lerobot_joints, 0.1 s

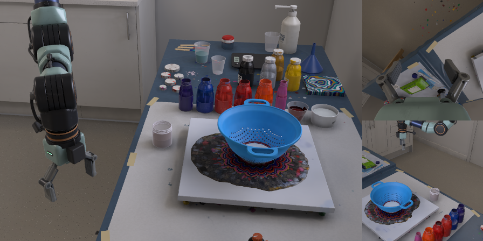R joints 34 29 71 0 -100 -34, 422 -286 189, 0 0 -100, 0 100 0, 96. Torso joints 536. Base. Camera 1055 -679 795, -54 66 -52, 77 64 1
{"j1.pos": 34.3, "j2.pos": 29.2, "j3.pos": 70.5, "j4.pos": 0.2, "j5.pos": -99.8, "j6.pos": -34.2, "grip.pos": 100, "t1.pos": 536.2, "forward.pos": 0.0, "left.pos": 0.0, "turn_left.pos": 0.0}

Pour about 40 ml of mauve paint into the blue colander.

{"j1.pos": 34.2, "j2.pos": 29.3, "j3.pos": 70.5, "j4.pos": 0.0, "j5.pos": -99.8, "j6.pos": -34.2, "grip.pos": 100, "t1.pos": 536.2, "forward.pos": 17.5, "left.pos": 30.7, "turn_left.pos": -4.2}
